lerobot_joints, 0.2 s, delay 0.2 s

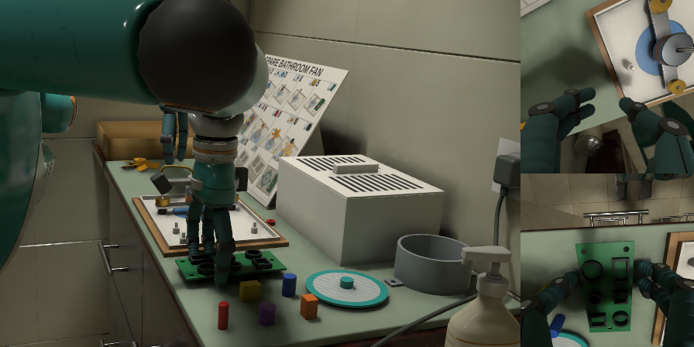R joints 85 80 -74 134 83 -78 -15, 355 -225 33, 0 0 -100, -1 100 0, 74, tips 0 -46 145, 12 45 147, -12 45 147. L joints 95 66 -68 127 -88 88 -32, 382 146 97, 0 -1 -100, -43 -90 1, 29, tips 0 24 145, 12 -22 146, -12 -23 146. Torso joints 436. Base. Camera 128 -963 362, 36 90 -25, 93 -35 6
{"right_j1.pos": 84.9, "right_j2.pos": 79.5, "right_j3.pos": -74.1, "right_j4.pos": 134.5, "right_j5.pos": 83.0, "right_j6.pos": -77.8, "right_j7.pos": -15.0, "right_grip.pos": 58, "right_thumb_x.pos": 0.0, "right_thumb_y.pos": -45.8, "right_thumb_z.pos": 145.4, "right_index_x.pos": 11.5, "right_index_y.pos": 44.7, "right_index_z.pos": 146.7, "right_middle_x.pos": -11.5, "right_middle_y.pos": 44.8, "right_middle_z.pos": 146.7, "left_j1.pos": 95.3, "left_j2.pos": 65.6, "left_j3.pos": -68.4, "left_j4.pos": 127.1, "left_j5.pos": -87.6, "left_j6.pos": 87.8, "left_j7.pos": -32.2, "left_grip.pos": 23, "left_thumb_x.pos": 0.0, "left_thumb_y.pos": 23.7, "left_thumb_z.pos": 145.4, "left_index_x.pos": 11.5, "left_index_y.pos": -22.4, "left_index_z.pos": 146.5, "left_middle_x.pos": -11.5, "left_middle_y.pos": -22.9, "left_middle_z.pos": 146.3, "t1.pos": 436.4, "forward.pos": 0.0, "left.pos": 0.0, "turn_left.pos": 0.0}

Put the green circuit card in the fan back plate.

{"right_j1.pos": 84.8, "right_j2.pos": 79.4, "right_j3.pos": -74.3, "right_j4.pos": 134.3, "right_j5.pos": 82.9, "right_j6.pos": -77.8, "right_j7.pos": -15.0, "right_grip.pos": 59, "right_thumb_x.pos": 0.0, "right_thumb_y.pos": -46.1, "right_thumb_z.pos": 145.4, "right_index_x.pos": 11.5, "right_index_y.pos": 45.1, "right_index_z.pos": 146.7, "right_middle_x.pos": -11.5, "right_middle_y.pos": 45.2, "right_middle_z.pos": 146.7, "left_j1.pos": 92.0, "left_j2.pos": 71.5, "left_j3.pos": -69.6, "left_j4.pos": 112.7, "left_j5.pos": -87.8, "left_j6.pos": 85.6, "left_j7.pos": -42.1, "left_grip.pos": 23, "left_thumb_x.pos": 0.0, "left_thumb_y.pos": 23.6, "left_thumb_z.pos": 145.4, "left_index_x.pos": 11.5, "left_index_y.pos": -23.0, "left_index_z.pos": 146.4, "left_middle_x.pos": -11.5, "left_middle_y.pos": -23.4, "left_middle_z.pos": 146.2, "t1.pos": 437.2, "forward.pos": 0.0, "left.pos": 0.0, "turn_left.pos": 0.0}
